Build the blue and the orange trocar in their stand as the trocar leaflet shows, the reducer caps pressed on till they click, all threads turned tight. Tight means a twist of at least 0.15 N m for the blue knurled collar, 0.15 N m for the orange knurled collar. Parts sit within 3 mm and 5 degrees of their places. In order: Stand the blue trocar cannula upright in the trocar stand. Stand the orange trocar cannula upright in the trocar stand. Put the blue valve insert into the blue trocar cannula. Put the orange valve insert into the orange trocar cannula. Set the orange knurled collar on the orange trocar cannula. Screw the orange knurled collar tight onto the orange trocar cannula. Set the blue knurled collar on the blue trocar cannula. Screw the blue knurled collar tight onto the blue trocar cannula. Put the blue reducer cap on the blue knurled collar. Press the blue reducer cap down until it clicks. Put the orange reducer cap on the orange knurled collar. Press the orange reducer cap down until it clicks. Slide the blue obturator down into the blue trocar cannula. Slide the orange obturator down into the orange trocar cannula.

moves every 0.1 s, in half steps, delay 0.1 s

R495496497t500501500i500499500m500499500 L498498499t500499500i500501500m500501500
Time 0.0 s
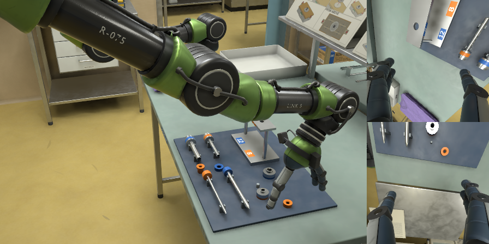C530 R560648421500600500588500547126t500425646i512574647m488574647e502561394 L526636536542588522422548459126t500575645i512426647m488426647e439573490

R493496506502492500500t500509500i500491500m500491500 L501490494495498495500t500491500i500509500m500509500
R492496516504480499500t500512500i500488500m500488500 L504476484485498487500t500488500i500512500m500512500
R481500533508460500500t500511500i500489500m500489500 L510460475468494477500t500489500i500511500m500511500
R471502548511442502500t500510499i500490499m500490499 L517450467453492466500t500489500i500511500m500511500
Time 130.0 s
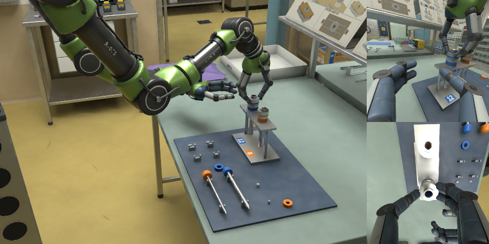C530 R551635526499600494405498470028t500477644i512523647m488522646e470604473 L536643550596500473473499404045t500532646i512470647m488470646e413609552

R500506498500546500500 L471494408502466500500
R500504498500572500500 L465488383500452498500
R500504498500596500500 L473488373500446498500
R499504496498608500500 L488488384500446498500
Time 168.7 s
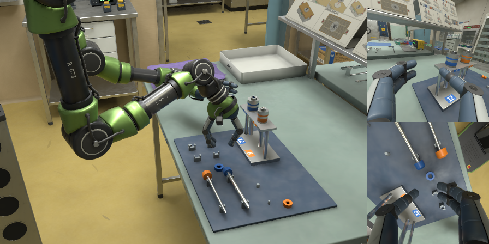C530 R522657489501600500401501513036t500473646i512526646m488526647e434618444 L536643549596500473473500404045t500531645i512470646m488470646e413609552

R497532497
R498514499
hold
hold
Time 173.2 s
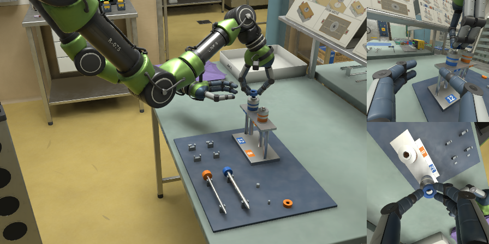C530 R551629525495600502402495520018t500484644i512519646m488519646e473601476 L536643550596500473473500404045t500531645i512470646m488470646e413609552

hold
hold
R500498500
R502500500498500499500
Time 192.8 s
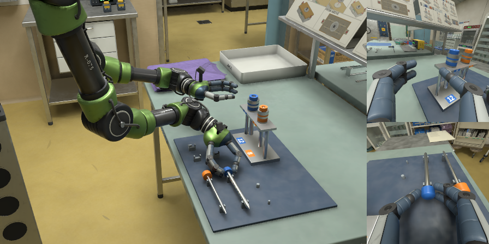C530 R526674479521550416403500476023t500479646i512519647m488519647e445616459 L536643550596500473473500404045t500531645i512470646m488470646e413609552

Rt500504499i500497499m500498499
Rt500513495i500491496m500492497
Rt500522491i500486494m500487495
R500488500t500523490i500483493m500484494
R498470500
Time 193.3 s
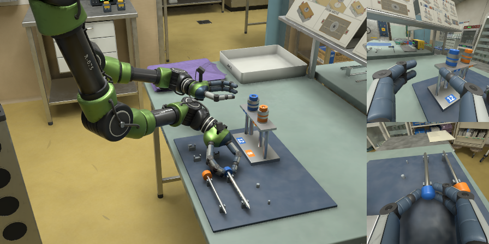C530 R526674479521550416403500476019t500481645i512517646m488517646e445616459 L536643550596500473473500404045t500531645i512470646m488470646e413609552

R498446500504502499500t500521491
R499430502508504498500i500483493m500484494
R504408509519508495500
R514386523533516494500
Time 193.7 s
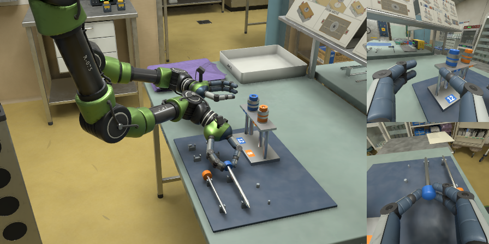C530 R526667479520552417403500477018t500482645i512517646m488517646e444616457 L536643550596500473473500404045t500531645i512470646m488470646e413609552

R524366537549522490500
R531354550557526490500
R534352555561526489500
R535352559563528489500
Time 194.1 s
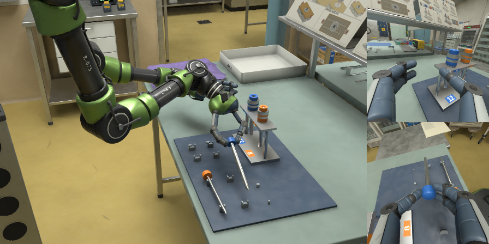C530 R529647485514570430401509489018t500482645i512517646m488517646e445616458 L536643550596500473473500404045t500531645i512470646m488470646e413609552

R536356561565528488500
R536358563567530488500
R539360565569530487500
R539362567569530487500
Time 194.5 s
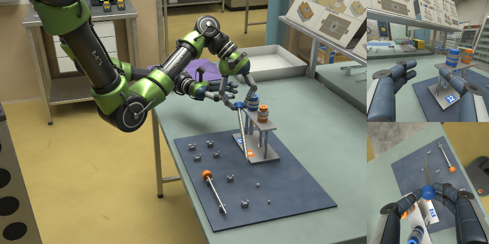C530 R536623496510591459402515510018t500482645i512517646m488517646e456612466 L536643550596500473473500404045t500531645i512470646m488470646e413609552

R539364569569530487500
R540366571567530488500
R541370574567528488500
R543378576565528488500
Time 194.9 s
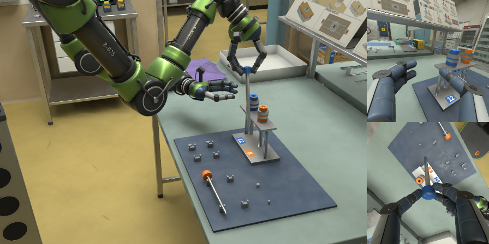C530 R542601509513599497407513533018t500482645i512517646m488517646e469604474 L536643550596500473473500404045t500531645i512470646m488470646e413609552

R538402569561526489500
R530440556551522491500
R519480536536514495500
R509508518522508497500
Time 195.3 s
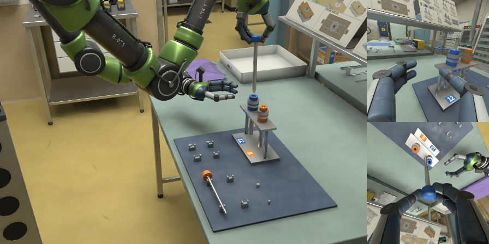C530 R549583522521593529414503550018t500482645i512517646m488517646e478597479 L536643550596500473473500404045t500531645i512470646m488470646e413609552

R501522506
R498528500
R498522499
hold
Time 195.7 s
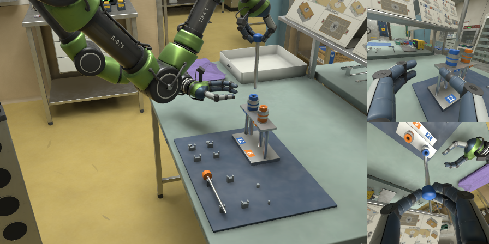C530 R551586525523590537415499553018t500482645i512517646m488517646e476599477 L536643549596500473473500404045t500531645i512470646m488470646e413609552

hold
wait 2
R498498499
R498500499502500501500
hold
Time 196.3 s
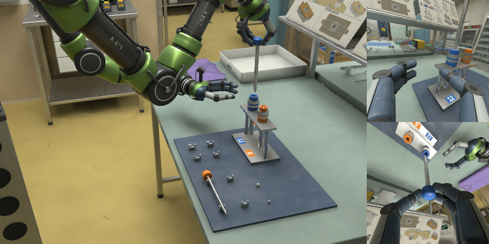C530 R551588524523590537415499553018t500482645i512517646m488517646e475599476 L536643550596500473473500404045t500531645i512470646m488470646e413609552

R499502496503500503500
R498504499
R498508499
R498510499
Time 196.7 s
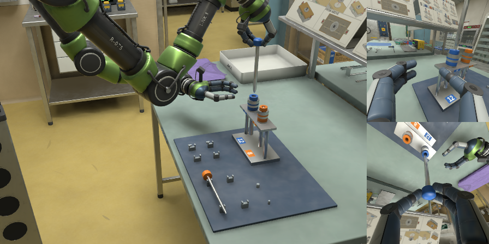C530 R551588524521590538415497553018t500482645i512517646m488517646e476599476 L536643550596500473473500404045t500531645i512470646m488470646e413609552

R498512499
R498512499
R498512499
R498512499t500520491m500483493
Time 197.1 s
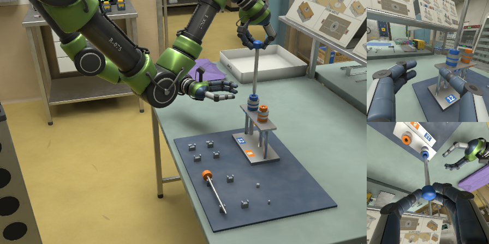C530 R551591524521590538415497553018t500482645i512517646m488517646e475600475 L536643550596500473473500404045t500531645i512470646m488470646e413609552

R498510499
R498510499
R498510499
R498512499
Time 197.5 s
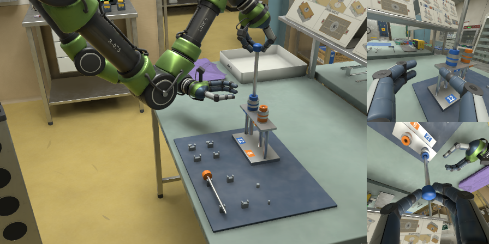C530 R551593524521590538415497553018t500482645i512517646m488517646e474601474 L536643550596500473473500404045t500531645i512470646m488470646e413609552

R498512499
R498510499
hold
hold
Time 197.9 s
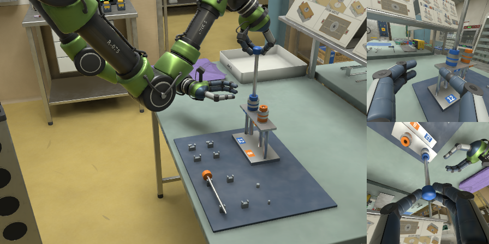C530 R551595524521590538415497553018t500482645i512517646m488517646e473602474 L536643550596500473473500404045t500531645i512470646m488470646e413609552

hold
R496520499
R496546499
R496574499
R498586499
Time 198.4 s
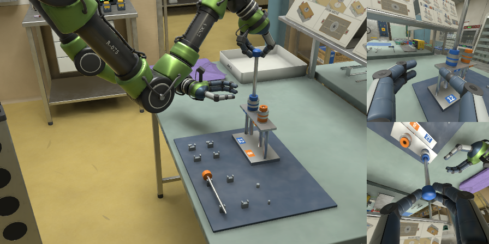C530 R551598524521590538415497553018t500482645i512517646m488517646e471603472 L536643550596500473473500404045t500531645i512470646m488470646e413609552

R498594500
R498596499
R498596499
R498594499500502500500
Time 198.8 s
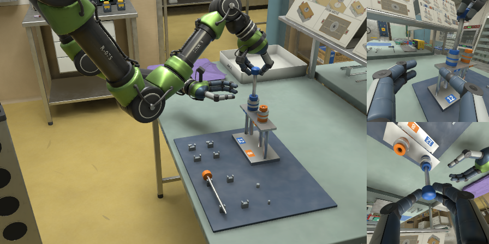C530 R551616524521590538415497553018t500482645i512517646m488517646e464609467 L536643550596500473473500404045t500531645i512470646m488470646e413609552

R498582499
R498564499
R498538499
hold
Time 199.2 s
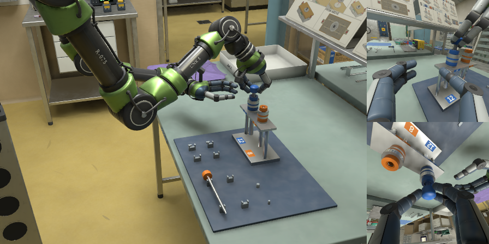C530 R551629524521590538416497554018t500482645i512517646m488517646e460611464 L536643550596500473473500404045t500531645i512470646m488470646e413609552

hold
hold
R498498500t500515494i500487495m500487495
Rt500505499i500495499m500495499
R498500500t500499500i500501500m500501500
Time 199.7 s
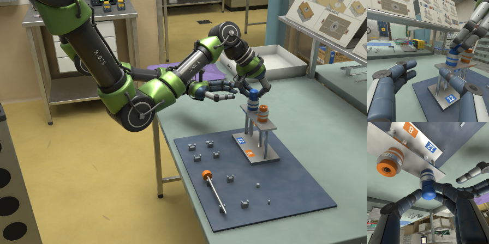C530 R551631524521590538416497554018t500482645i512517646m488517646e459611464 L536643550596500473473500404045t500531645i512470646m488470646e413609552

Rt500498500i500502500m500502500
Rt500497500i500503500m500503500
Rt500497500i500504500m500504500
Rt500493500i500507500m500507500
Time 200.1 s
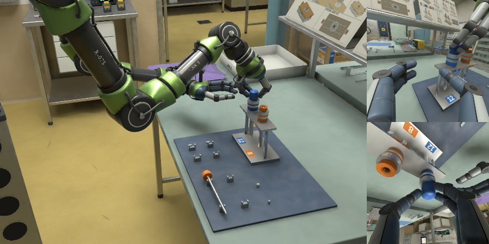C530 R551631524521590538416497554024t500479645i512520647m488520647e459611464 L536643550596500473473500404045t500531645i512470646m488470646e413609552

R498498499t500495500
Rt500496500
Rm500501500
hold
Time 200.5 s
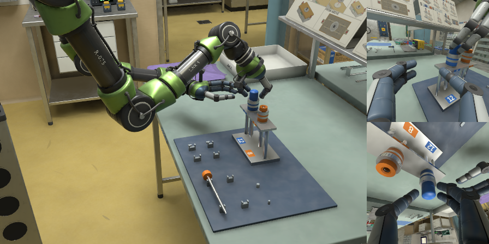C530 R551631524521590538416497554037t500473645i512527647m488526647e459611464 L536643550596500473473500404045t500531645i512470646m488470646e413609552

hold
R498494499
R498492499
R498486500
R498474500
R498462499498498500500i500499500
